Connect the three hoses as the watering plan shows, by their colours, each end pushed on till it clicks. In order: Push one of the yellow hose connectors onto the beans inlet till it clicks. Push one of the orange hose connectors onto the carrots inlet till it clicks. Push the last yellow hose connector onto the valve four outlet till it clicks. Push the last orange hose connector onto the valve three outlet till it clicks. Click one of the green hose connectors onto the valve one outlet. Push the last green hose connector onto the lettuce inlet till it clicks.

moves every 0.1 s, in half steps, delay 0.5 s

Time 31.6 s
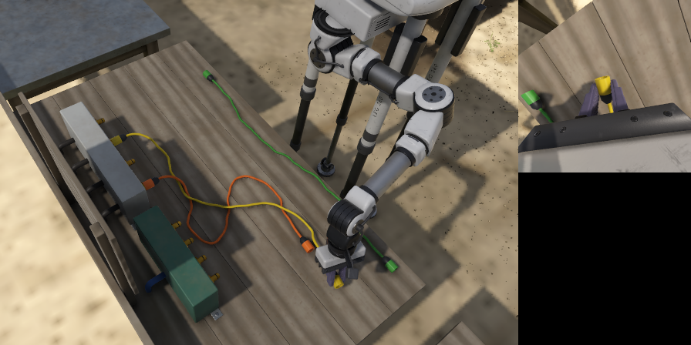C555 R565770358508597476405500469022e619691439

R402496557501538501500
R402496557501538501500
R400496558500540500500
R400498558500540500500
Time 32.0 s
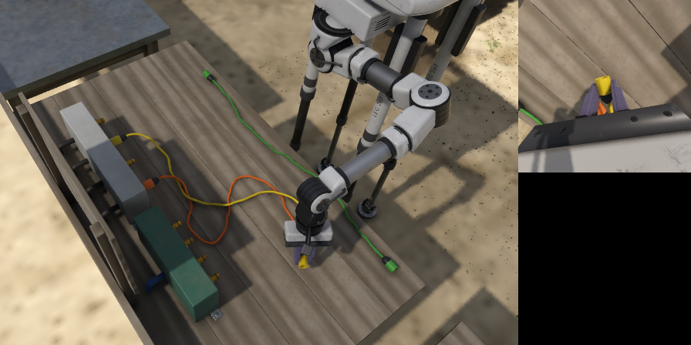C555 R544768370500597475400500498022e615689437

R399500557500540500500
R399500554501538501500
R399500551501538501500
R398500547500540500500
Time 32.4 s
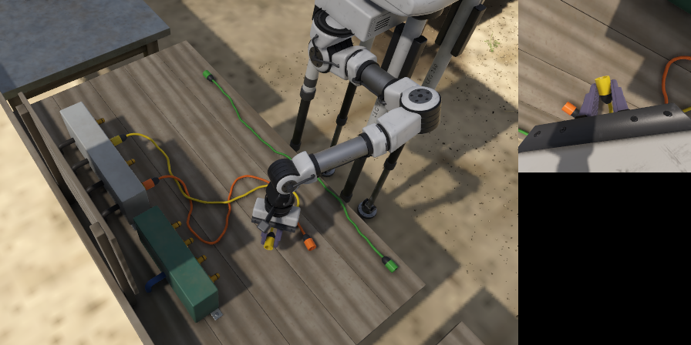C555 R522766382493597476404500527022e608689432

R396502537500540500500
R406504519500534500500
R425504501500528500500
R451502490501516501500
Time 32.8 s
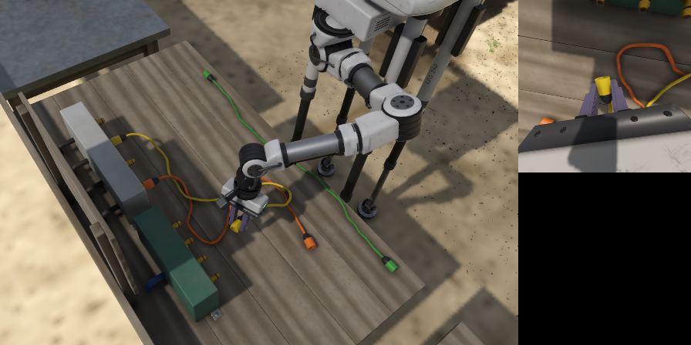C555 R501766394486597479416500554022e595690427

R473500487
R487498490499500501500
hold
R499500499
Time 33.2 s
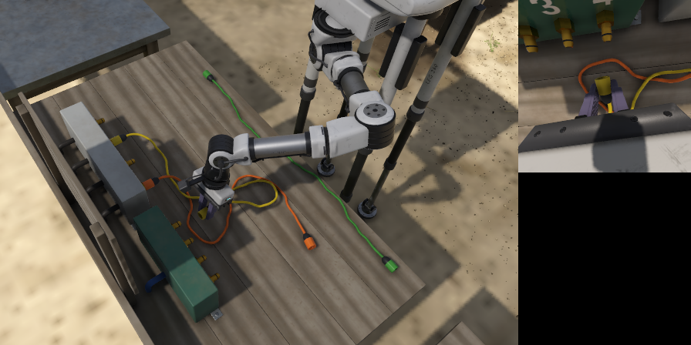C555 R479767401482597484434500575022e579693422

hold
hold
R499500499
R494500494
